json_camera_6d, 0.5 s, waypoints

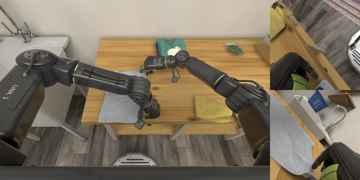R 57 -103 734, -35 27 90, -93 -25 -29, 10, tips 15 29 124, 15 64 126, 6 44 74, -10 40 66, -22 40 59. L 40 122 578, -36 44 82, -93 -24 -28, 10, tips 15 -29 124, 15 -64 125, 7 -44 74, -10 -40 66, -22 -39 59. Base. Head 0 56. Camera 1427, 0 -56 -83
{"right": {"position": [0.057, -0.103, 0.734], "rotation": [-0.144, 0.932, -0.334, -0.925, -0.246, -0.288], "gripper": 0.010, "thumb": [0.015, 0.029, 0.124], "index": [0.015, 0.064, 0.126], "middle": [0.006, 0.044, 0.074], "ring": [-0.010, 0.040, 0.066], "little": [-0.022, 0.040, 0.059]}, "left": {"position": [0.040, 0.122, 0.578], "rotation": [-0.074, 0.866, -0.494, -0.930, -0.239, -0.280], "gripper": 0.010, "thumb": [0.015, -0.029, 0.124], "index": [0.015, -0.064, 0.125], "middle": [0.007, -0.044, 0.074], "ring": [-0.010, -0.040, 0.066], "little": [-0.022, -0.039, 0.059]}, "base": [0.000, 0.000, 0.000], "head": [-0.001, 0.977]}

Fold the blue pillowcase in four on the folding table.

{"right": {"position": [0.107, -0.119, 0.653], "rotation": [-0.302, 0.881, -0.363, -0.893, -0.395, -0.217], "gripper": 0.010, "thumb": [0.015, 0.029, 0.124], "index": [0.015, 0.065, 0.126], "middle": [0.006, 0.044, 0.074], "ring": [-0.010, 0.041, 0.066], "little": [-0.021, 0.040, 0.058]}, "left": {"position": [0.046, 0.063, 0.527], "rotation": [0.101, 0.884, -0.456, -0.973, -0.006, -0.229], "gripper": 0.010, "thumb": [0.015, -0.029, 0.124], "index": [0.015, -0.065, 0.125], "middle": [0.006, -0.044, 0.074], "ring": [-0.010, -0.040, 0.066], "little": [-0.022, -0.039, 0.059]}, "base": [0.000, 0.000, 0.000], "head": [0.000, 0.977]}
